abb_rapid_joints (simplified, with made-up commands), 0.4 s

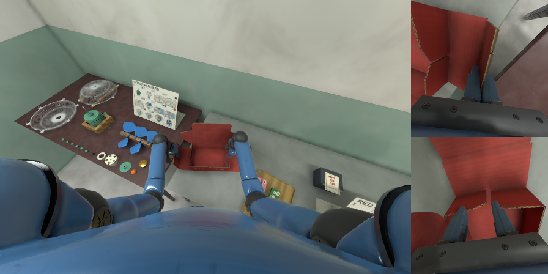R joints -9 10 85 6 -89 -84, 511 -124 83, 9 12 -99, -99 -4 -10, 45. L joints 9 6 85 15 -90 -6, 480 221 59, 7 -25 -97, -4 97 -25, 7. Torso joints 777. Base. Camera 96 5 911, 54 4 -84, 7 -100 0
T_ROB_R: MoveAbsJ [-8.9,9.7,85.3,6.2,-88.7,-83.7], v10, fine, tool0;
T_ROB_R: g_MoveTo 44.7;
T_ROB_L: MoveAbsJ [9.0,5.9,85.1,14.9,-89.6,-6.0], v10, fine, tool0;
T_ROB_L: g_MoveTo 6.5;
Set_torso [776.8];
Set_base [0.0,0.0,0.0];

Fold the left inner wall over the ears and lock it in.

T_ROB_R: MoveAbsJ [-8.8,10.4,82.6,6.4,-87.9,-84.0], v30, fine, tool0;
T_ROB_R: g_MoveTo 44.8;
T_ROB_L: MoveAbsJ [7.0,6.2,86.8,12.2,-91.0,-4.2], v30, fine, tool0;
T_ROB_L: g_MoveTo 0.4;
Set_base [0.0,0.1,0.0];
